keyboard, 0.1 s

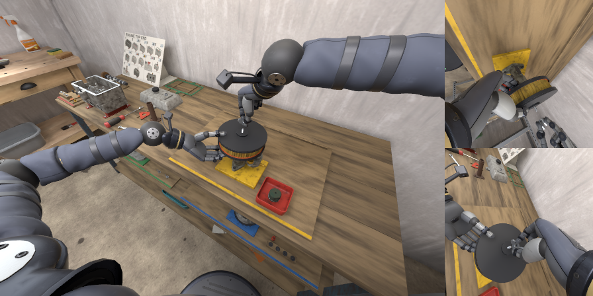R 69 300 406, 1 100 -1, -23 1 97, 3, tips 15 35 124, 16 61 125, 7 45 62, -10 43 55, -22 42 50. L 7 377 400, 98 -20 10, -19 -98 -6, 42, tips 15 -19 124, 21 -76 125, 4 -76 125, -13 -75 121, -28 -72 109. Base. Camera 539, 0 72 69, 100 0 0

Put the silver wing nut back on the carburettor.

R> a1 x3 L> x15
